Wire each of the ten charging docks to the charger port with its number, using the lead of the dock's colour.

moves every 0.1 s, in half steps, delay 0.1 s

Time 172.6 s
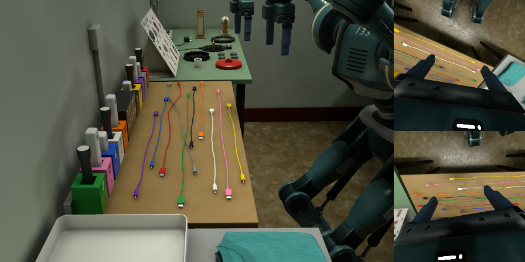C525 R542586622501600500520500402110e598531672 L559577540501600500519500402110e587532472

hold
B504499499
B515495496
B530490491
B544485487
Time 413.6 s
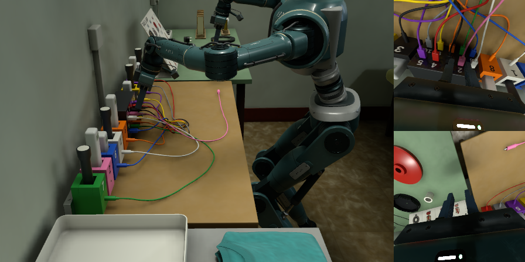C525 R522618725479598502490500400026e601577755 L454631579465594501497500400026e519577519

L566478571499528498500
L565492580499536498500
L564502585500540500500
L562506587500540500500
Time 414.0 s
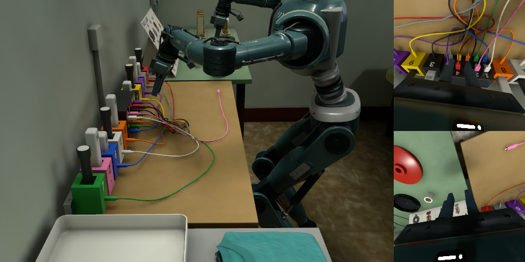C525 R522618725479598502490500400026e600577755 L469628598467594510470500405026e516577522

L562506585500540500500e476498535
L560506588500540500500e475496540
L560506588500540500500e475500546
L560508588499540498500e473502548
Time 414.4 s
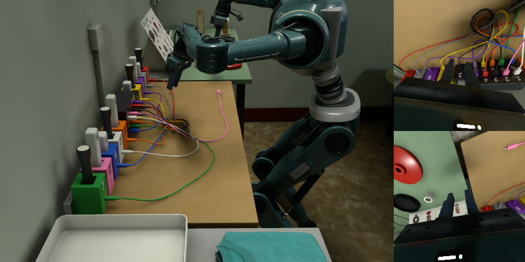C525 R522617725479598502490500400026e600577755 L482630616471594519444499417026e511577530

L558508588500540500500
L558508588500540500500
L558510586502540499500
L560512586501540498500
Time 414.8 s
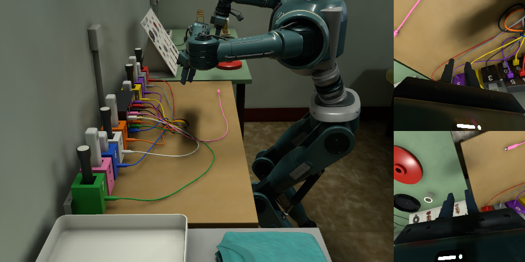C525 R522618725479598502490500400026e600577755 L493631633477594526425500434026e506578543

L560512586500540500500
L560514588500540500500e485504578
L558518586500540500500
L557520584500540500500
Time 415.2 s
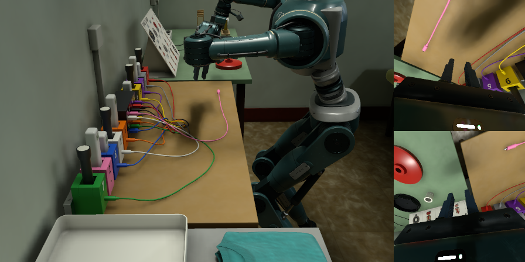C525 R522617725479598502490500400026e600577755 L506634651486594531409500459026e503580560

L559526584500540500500
L556530580500540500500
L552534573502540499500
L544534559502536499500
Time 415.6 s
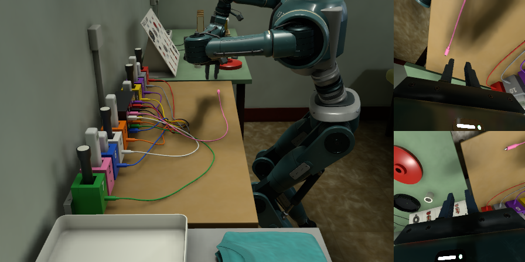C525 R522618725479598502490500400026e600577755 L518640668496594533401500488026e504585576

L532530543500528500500
L520522528500518500500
L509510512e503502510
Le500496500
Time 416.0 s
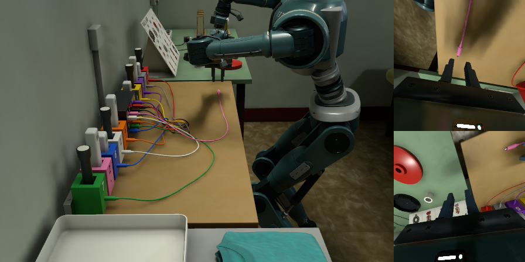C525 R522618725479598502490500400026e601577755 L523645674501594534400500502026e505588583

hold
hold
L501520502500500500494
L503540503500498500500
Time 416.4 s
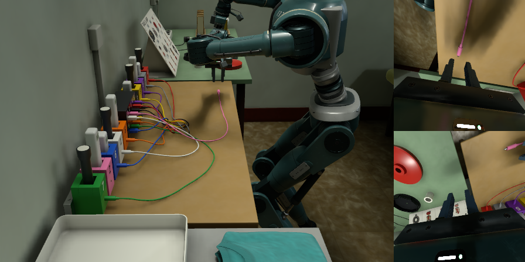C525 R522618725479598502490500400026e601576755 L523648674501594534400500502026e505588583

L505554503
L502554501500496500500
L500546500
L500532500
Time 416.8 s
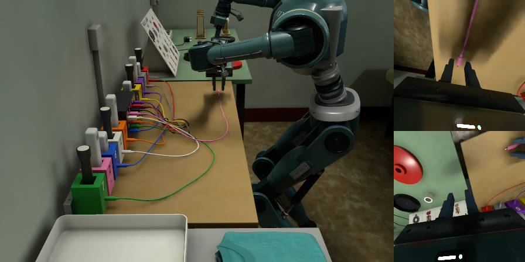C525 R522618725479598502490500400026e601576755 L523657675500594534400500500020e507594584

L500518500
hold
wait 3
L500506500500500500480
hold
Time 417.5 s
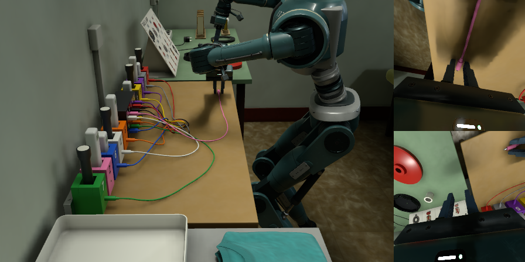C525 R522618725479598502490500400026e601576755 L523659675500594534400500500019e507595584

hold
hold
hold
hold
L498490501
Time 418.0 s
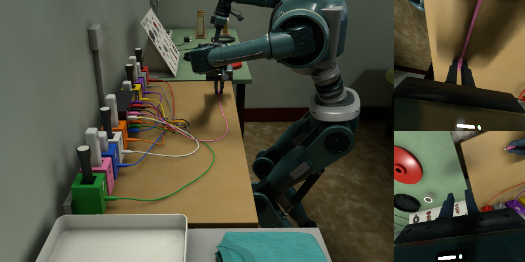C525 R522618725479598502490500400026e601576755 L524659675500594534400500500011e507595583

L498466499e493476496
L498432492500498500500e487454491
L497406482500492500500
L494394470500486500500
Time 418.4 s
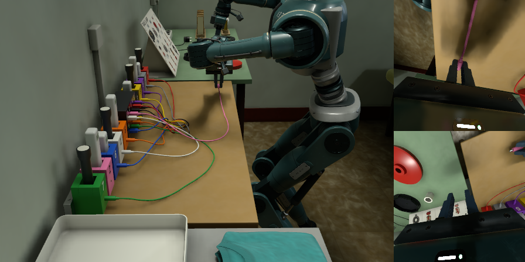C525 R522618725479598502490500400026e600577755 L523643672499594534400500496011e505587582

L490396455500480500500
L488406439500478500500
L484418424500478500500
L480432410498478499500
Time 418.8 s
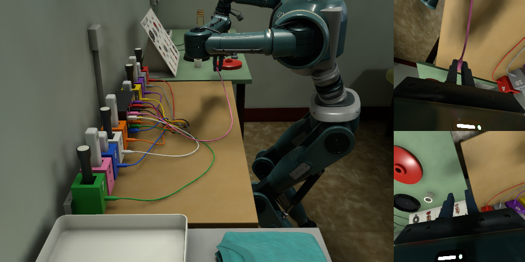C525 R522618725479598502490500400026e600577755 L520624658493594534402500480011e503577570

L478448400498476499500e504464404
L476460395500476500500
L475468391500476500500
L473476389498476499500
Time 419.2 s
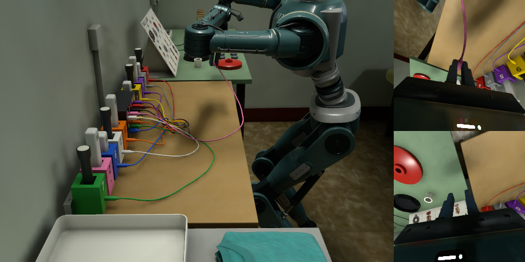C525 R522617725479598502490500400026e600577754 L515616639488594533406500466011e505572548

L472484387498476499500
L470488388500478500500
L470490386500478500500e561496387
L472492385498476501500
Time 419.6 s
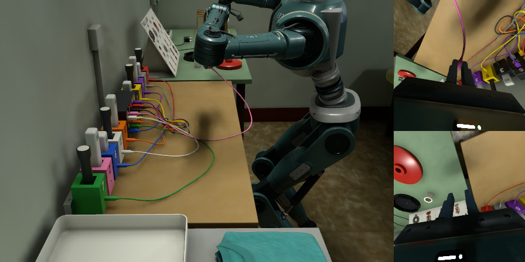C525 R522617725479598502490500400026e600577755 L509613615483594530413500450011e515572524

L472494387498476501500
L470498388499476498500
L470498388499476498500
L470498388498478501500
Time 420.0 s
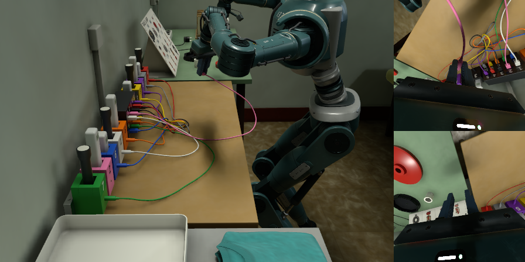C525 R522618725479598502490500400026e601577755 L503612589478594526425501434011e533573505

L470500388498478501500
L468502388500476500500
L468502388500476500500
L468504388500476500500
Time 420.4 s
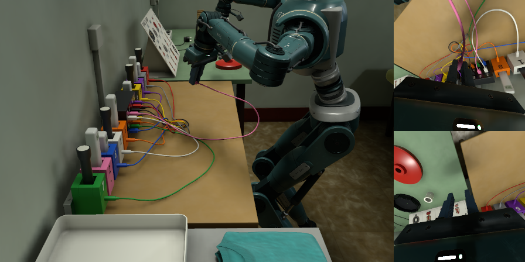C525 R522618725479598502490500400026e601577755 L497612568474594523435501424011e552575494

L467506389498476501500
L465510389498476501500
L463512390500476500500
L461514392500478500500e535504491
